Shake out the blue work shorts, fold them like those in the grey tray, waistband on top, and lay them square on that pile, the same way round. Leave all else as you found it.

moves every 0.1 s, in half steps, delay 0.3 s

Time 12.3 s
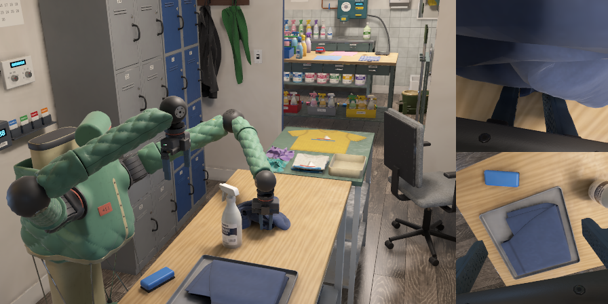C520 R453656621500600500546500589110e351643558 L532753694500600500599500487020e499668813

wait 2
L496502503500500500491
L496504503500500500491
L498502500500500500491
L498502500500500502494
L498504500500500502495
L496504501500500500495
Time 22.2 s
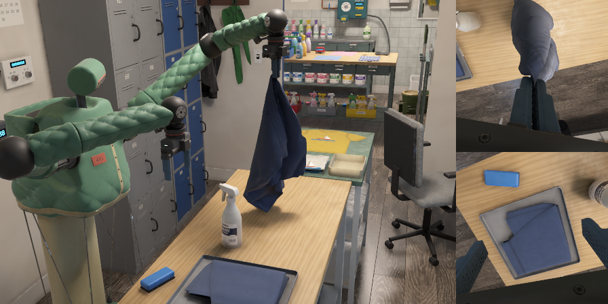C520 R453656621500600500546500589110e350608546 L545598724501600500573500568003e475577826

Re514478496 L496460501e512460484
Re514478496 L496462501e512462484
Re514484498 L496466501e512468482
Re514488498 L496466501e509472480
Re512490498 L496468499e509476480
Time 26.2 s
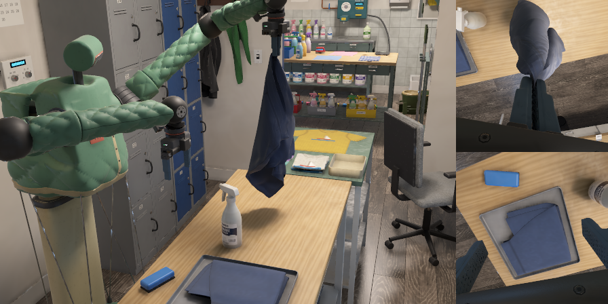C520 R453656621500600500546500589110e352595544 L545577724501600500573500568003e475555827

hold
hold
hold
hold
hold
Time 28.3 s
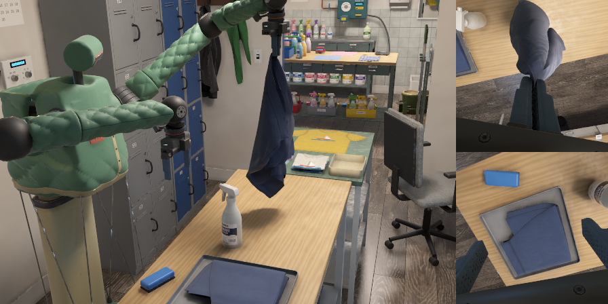C520 R453656621500600500546500589110e352595544 L545577724501600500573500568003e475555827

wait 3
L496494499
R496498499
R495498497 L495496497 B500501500
R495498495 L493496495 B500502500
R495498495 L493496495 B500503501
R493498495 L493494495 B500503501
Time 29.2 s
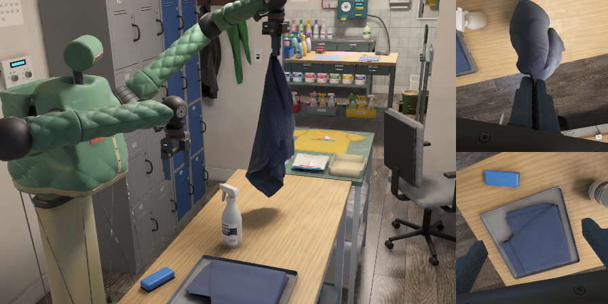C520 R452656621500600500546500589110e352595544 L545577724501600500573500568003e475555826

R493496495 L493496493 B500504501
R491496493 L493496491 B500505500
R491498491 L492496489 B500505501
R490498489 L490494489 B500505501
R490498487 L490494485 B500506501
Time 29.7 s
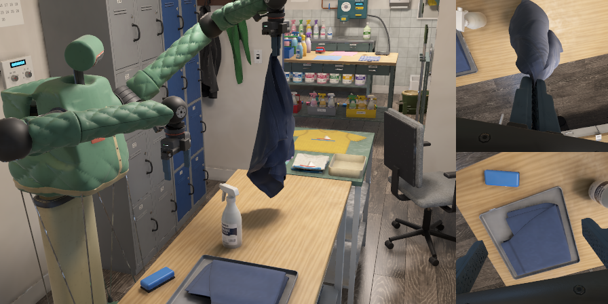C520 R453656621500600500546500589110e351596544 L545577724501600500573500568003e476555827

R488496486500502500500 L487494484 B500507501
R488496486 L489496483500502502500e510496470 B500508501
R488496486 L489496483e508496471 B500508502
R487498484 L489496481e509496468 B500509502
R485498482 L487494482e510498470 B500509502
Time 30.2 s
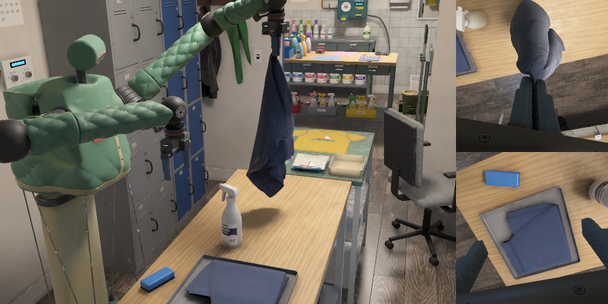C520 R452656620500600500546500589110e350597546 L545577723501600500573500568003e478554828

R485498480 L487494480e510498470 B500510501
R485496480 L487496480e511498468 B501511502
R485496480500502500500 L486496476500500500500e511498466 B501511502
R485496478 L486496476e511496466 B500511502
R485498478 L486496476500502500500e509496466 B500512502
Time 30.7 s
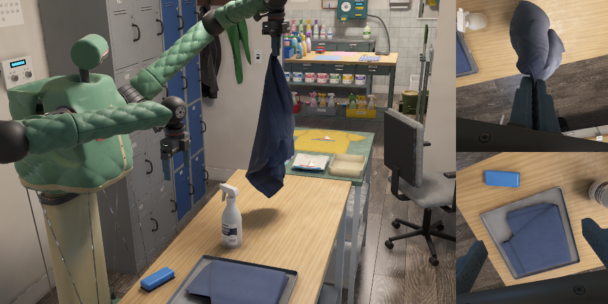C520 R452656621500600500546500589110e348598549 L545577723500600500573500568003e479552829

R482496476 L482494474 B500513502
R482496476 L484494474 B500513502
R482496474e481504497 L486496472 B500514503
R480498473500502500500e481506497 L484496472 B500514503
R482498474 L484498472 B500515502
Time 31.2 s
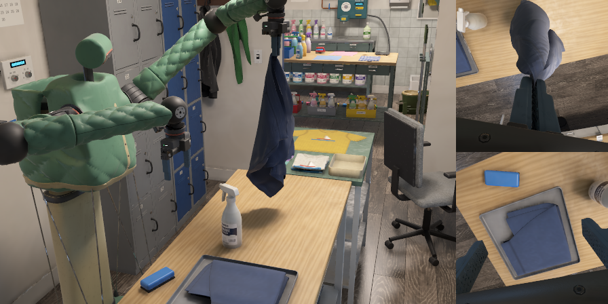C520 R452656620500600500546500589110e346600552 L545577723500600500574500568003e482550832

R480498475 L483496470498502500500 B500515502
R480496473 L483496470 B500515503
R479496471 L483496470e508496456 B500515503
R479498471498502500500 L483496468500500500500e505492455 B500516503
R477498469 L481494466 B501517503
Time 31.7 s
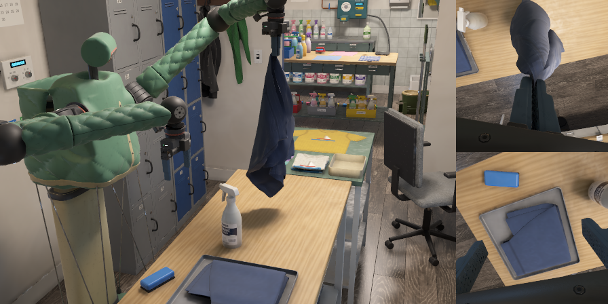C520 R452656621500600500546500589110e342603558 L545577723500600499574501568003e485549834

R478496471500502500500 L481496468 B501517503
R479496471 L483498470500502500500 B500517503
R479496471e480508499 L483498466 B500517503
R477496469e478506499 L481494464 B500517503
R477496469 L481494466 B500517503
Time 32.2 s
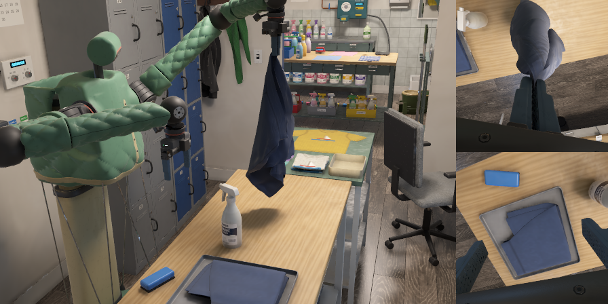C520 R453656621500600500546500589110e339606564 L545577724500600499573500568003e488547836

R477496467500502500500 L481496464e507494450 B500518503
R477496467 L480496462500502500500e507494450 B500518503
R479496469498502500500 L483496466e507498450 B500518503
R477496467 L481496464e509500450 B500518503
R477498465 L480496462e508500448 B501519503
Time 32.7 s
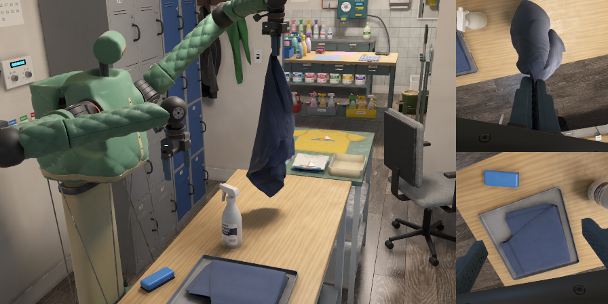C520 R453656621500600501546499589110e336609572 L545577724500600500573500568003e492545838

R477496467500502500500 L481496464500502500500e508500448 B501518503
R475498465 L480498462e507500448 B500519503
R475496467500502500500 L481498464e507502448 B500519503
R475496467 L478494463e506502447 B500519504
R477496467 L481494464498502500500e506502447 B500519504
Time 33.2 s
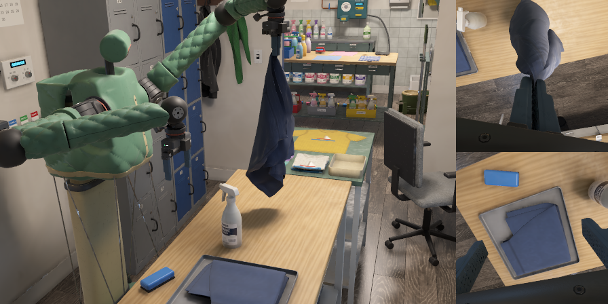C520 R453656621500600500546500589110e334613580 L545577724500600500573500568003e495543840

R477496465498502500500 L480496462 B500519503
R477496467 L481496464 B500518503
R477496465 L480496462500500500500 B500518503
R477496467 L480496462 B500518504
R477496467500502500500 L481496464500502500500e502500443 B501519503
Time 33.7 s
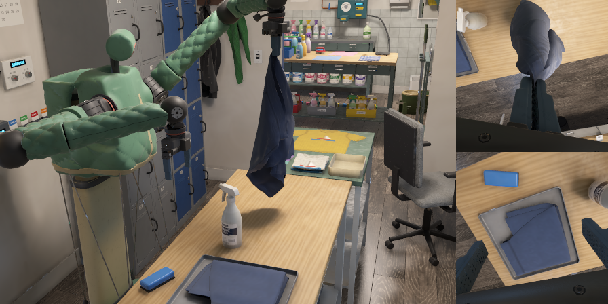C520 R453656621500600500546500589110e331617589 L545577724500600499573500568003e498541842

R477496467 L481496464e500500443 B501519503
R477496469 L483496466e502502445 B500518503
R477496469 L481496466e504506445 B500517503
R477496469500502500500 L479496465e504506443 B500517503
R475498467 L481496464500502500500e504508443 B500518503
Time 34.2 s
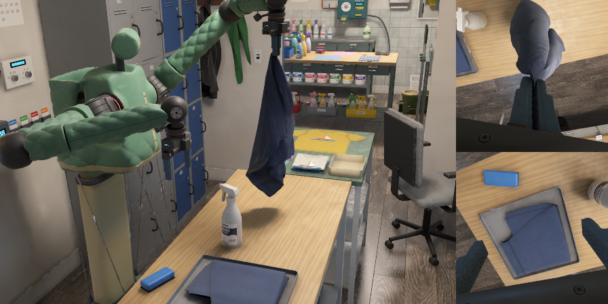C520 R453656621500600500546500589110e330621598 L545577724500600499573500568003e500540844

R477496467 L483496464e504508443 B500518503
R479496471 L483496468e502508445 B500517503
R480494473500502500500 L483496468e502508445 B500517503
R480496473 L481496468e502508445 B500516503
R479496471 L481494470500502500500e500508445 B501516503
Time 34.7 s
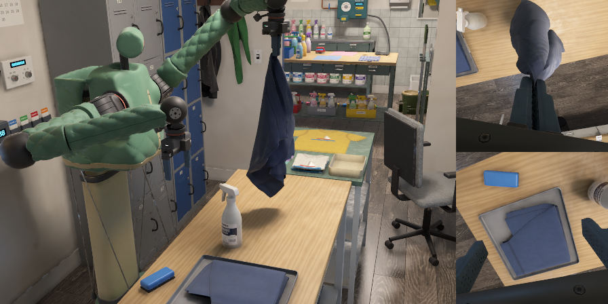C520 R453656621500600500546500589110e329624607 L545577724500600500573500568003e503540845

R479496471 L481494470e500510445 B500515503
R480496473498502500500 L483496470e500510445 B500515502
R480496473 L483496470e500510447 B500515502
R480496477 L484494474e501510449 B500514503
R482496476 L486496476e501512449 B500514503
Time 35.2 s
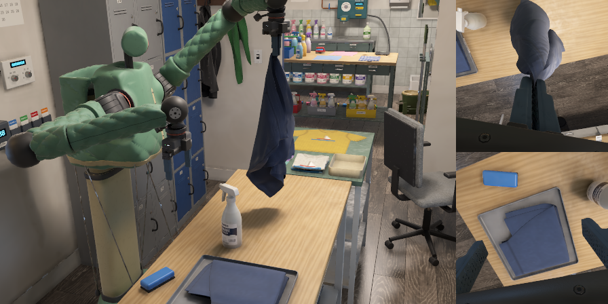C520 R453656621500600501545500589110e330627615 L545577724500600500573500568003e504539845

R483496478 L486496476500502500500e500514447 B500514502
R485496478 L486496476e498514448 B501513502
R485496478500502498500 L487496478e499512450 B500512502
R485496478 L487496478e499512452 B500512502
R483496480 L485496478e501514451 B500512502
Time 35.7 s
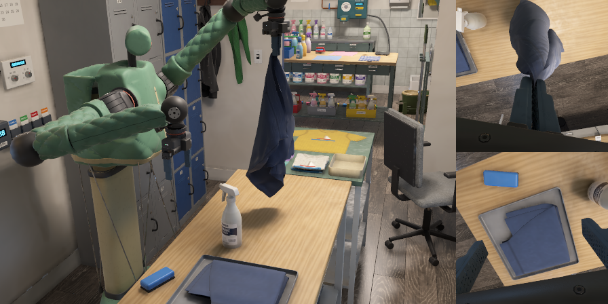C520 R453656622500600500545500589110e330629623 L545577725500600500573500568003e505539846

R485494484 L487494482e499514454 B500511502
R487496484 L489496481e499514454 B500510502
R487496484 L489498483500502500500e499514454 B500510502
R488498486 L489496483e499514456 B500509502
R488496486500502500500 L490496485e500514458 B500509501
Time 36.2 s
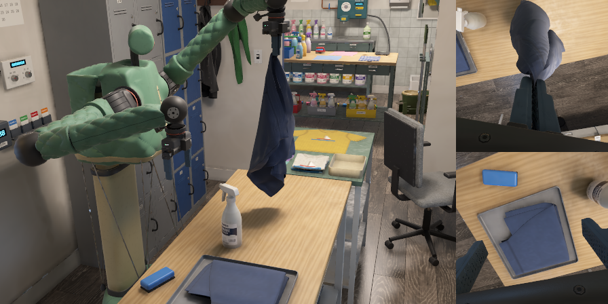C520 R453656622501600500546500589110e330631629 L545577725500600500573500568003e506540847

R488496488 L490494487e500514458 B500508501
R488496490 L490496487e498514458 B500508501
R489496492 L490496489 B500507502
R491496491 L493494491 B501506501
R493496493 L495494495 B501505501
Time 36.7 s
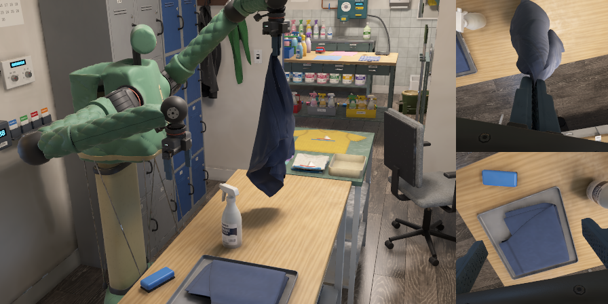C520 R453656622500600500546499589110e331632634 L545577725500600500573500568003e507540847

R495496493 L495496493 B500505501
R495496495 L495498495 B500504501
R493494497 L493494497 B500504500
R493494497 L494494499 B500503500
R496496499 L494496499 B500503501
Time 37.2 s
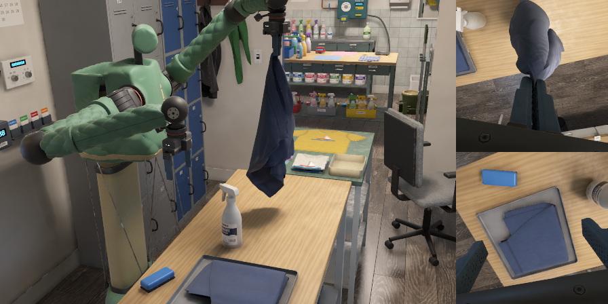C520 R454656622500600500545500589110e332633637 L546577725500600500573500569003e507540847

R496496501
L498496502
hold
hold
hold
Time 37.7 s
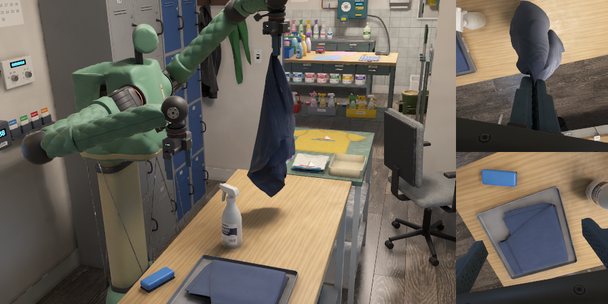C520 R454656622500600500545500589110e332633639 L545577725500600500573500569003e507541847

hold
L497496507
R499496504
hold
hold
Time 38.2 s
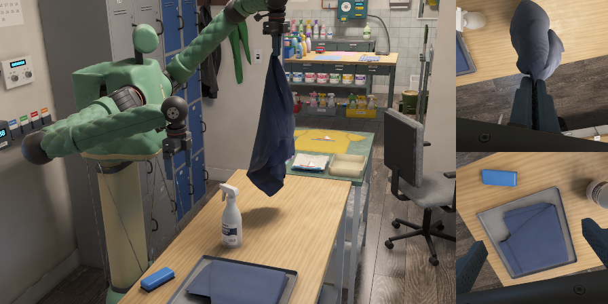C520 R454656622500600500545500589110e332633639 L545577725500600500573500569003e507541847

hold
hold
hold
hold
hold
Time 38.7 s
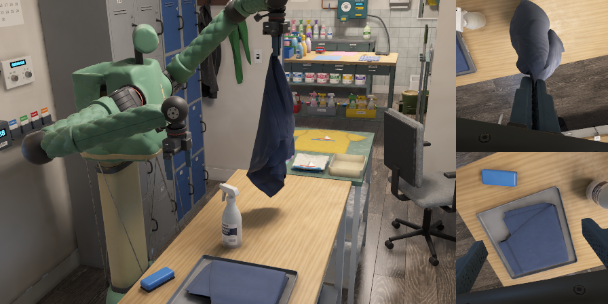C520 R454656622500600500545500589110e332633639 L545577725500600500573500569003e508541847

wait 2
R508496529505510503473 L502496516500512500500
R520496554511520506500 L506496529500522500500
R528494569513524508500 L512494539500528500500
R528494569513526508500 L514494540500530500500
R526496567513524508500 L512496539500528500500e516516502
R526496567513524508500 L507496535500530502500e514514502
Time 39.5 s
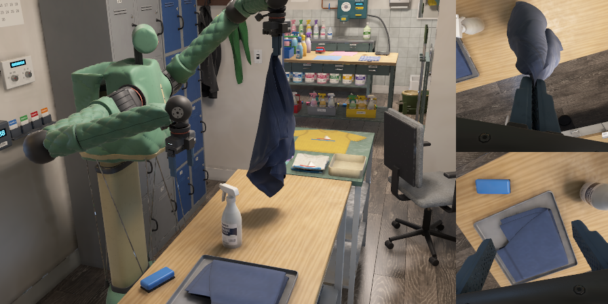C520 R457656628498600505553497585083e335632638 L546577728500600500579500561003e509541850

R524496565513524508500 L505494534500530500500
R524496565513526508500 L505496534502530500500
R526498565513526508500 L510496537502528500500
R528496567513524508500 L512496537500528500500
R528494567513524508500 L512496537500528500500
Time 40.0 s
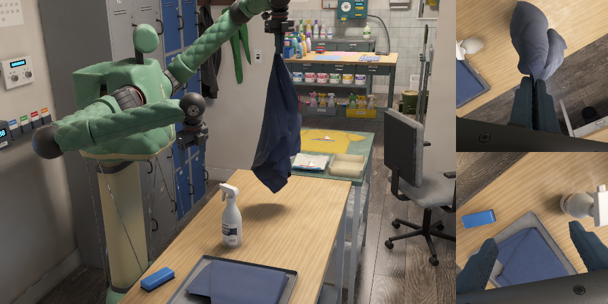C520 R464656645493598517571493571083e343628636 L549577737500600500592500538003e513543858

R528494567513524508500 L512496537500530500500e515518504
R528494567513524508500e542480494 L510496537500530500500e513516504
R526494567513526508500e540480496 L508494537500530500500e515518506
R526494565513526508500e540482496 L507494535500528500500e517520504
R526496565513524508500 L509496535500528500500e519520503
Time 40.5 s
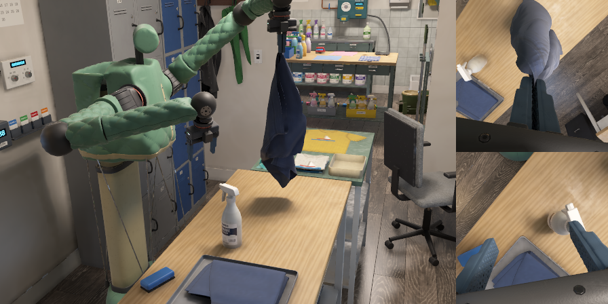C520 R471656661490595531585492552083e351625634 L553577745500600500599500513003e517546866

R528496565513524508500 L509496535500528500500e517520504
R530496566513524508500 L509496535502530500500e517520504
R530496566515526508500 L510496537500530500500e517520506
R528492567513526506500 L510494537500528500500e517520506
R528494565513526506500 L510496537500528500500e515522506
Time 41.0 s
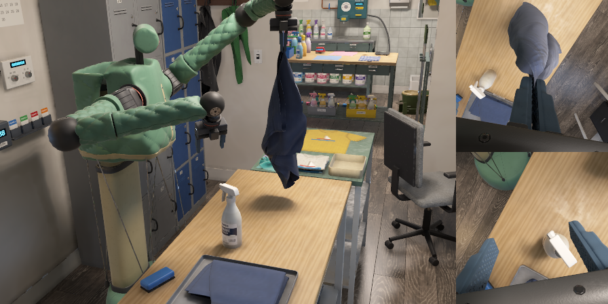C520 R479655677491590543595494531083e358621633 L556577753500600500599500487003e520548873

R528494567513524506500 L509496535500530500500e515520504
R530496566515524506500 L507496533500530500500
R532496564516522502500 L509494533500528500500
R534498564518522497500 L507496531502528500500
R534500566519522493500 L506496529502530500500
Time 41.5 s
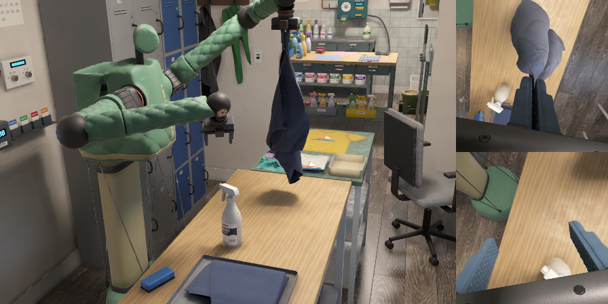C520 R486655694496584555600499509083e365618633 L559577762500600500593500462003e523551881

R532500566519522491500 L507496531500530500500e512518502
R534500564521522491500 L507494533500530500500e511518506
R534498566521520491500 L507494533500528500500e513518504
R536500565519520491500 L507496531500528500500e514520502
R536500563519522491500 L509498531500530500500e512520502
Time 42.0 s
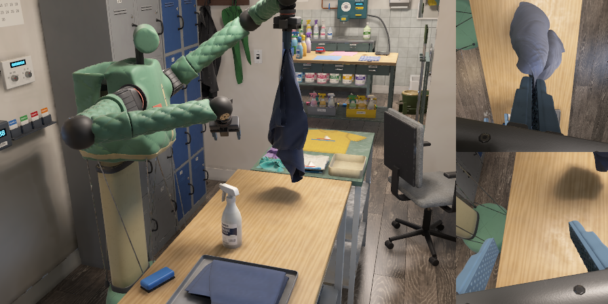C520 R495656710511573567599496489083e369619633 L561577769500600500580500440003e525555887

R535500561519522491500e526502500 L506496529500530500500e510518502
R533500562519522491500e530500500 L506494529500528500500e510518502
R534498564519522491500e535500501 L507494531500528500500e513518504
R533500562519522491500 L507496531500530500500e513520504
R533500562519520491500 L507496531500530500500e513522504
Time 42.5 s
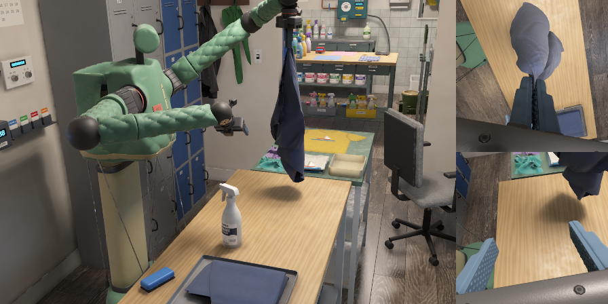C520 R505656726529560575595492469083e373620633 L563577776500600500562500421003e527558892

R533500562519520491500 L507496531500528500500e509518505
R533500560519522493500 L509496531500528500500e501504506
R533498562519522493500 L507496531500530498500e493490507
R533496562519522491500 L504494530500530498500e497496507
R533498560519522491500 L505494532500528500500e505510505
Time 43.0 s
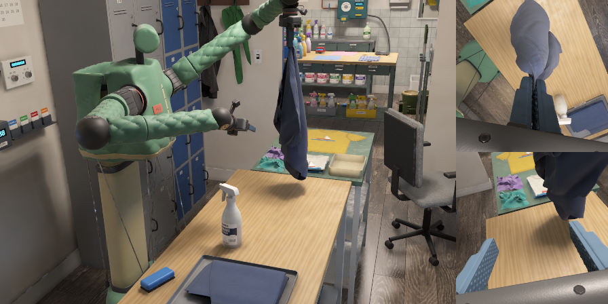C520 R514657741547544576587493451083e380620633 L566577783500600500540500408003e528561898

R533498562519520491500 L507496531500528500500e510518502
R535500561519520491500 L509498531500528500500e511518504
R533500560517520493500 L508496529500528500500e503506504
R520496538510514497500 L505496521500518500500e500500498
R502496516504506497500
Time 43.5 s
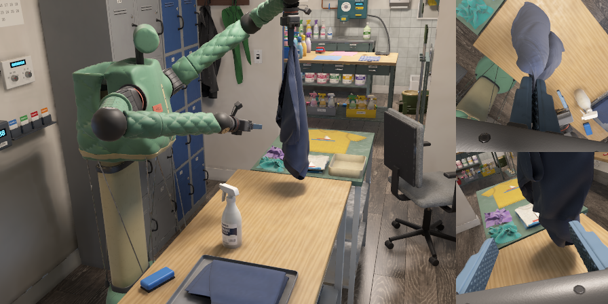C520 R523658756564527572576498435083e394614635 L568577790500600500514500401003e527560904

hold
R494496499
hold
hold
R501498508
